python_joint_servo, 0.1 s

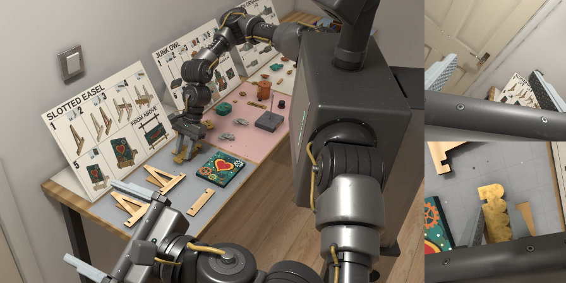R joints 76 55 -105 116 -48 -17 -97, 453 -269 873, 18 30 -94, 86 -51 0, 34. L joints 3 63 54 129 -65 4 -58, 462 457 1326, 90 -42 -7, -35 -83 43, 110. Torso joints 806. Base. Camera 276 853 1791, 6 -79 -61, -100 -9 3
right.servo_j([1.325, 0.955, -1.828, 2.019, -0.834, -0.298, -1.696])
right.gripper.move(0.034)
left.servo_j([0.050, 1.094, 0.945, 2.258, -1.130, 0.066, -1.011])
left.gripper.move(0.110)
torso.move(0.806)
base.move(0.000, 0.000, 0.000)

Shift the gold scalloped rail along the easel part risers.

right.servo_j([1.324, 0.954, -1.828, 2.016, -0.834, -0.296, -1.697])
right.gripper.move(0.048)
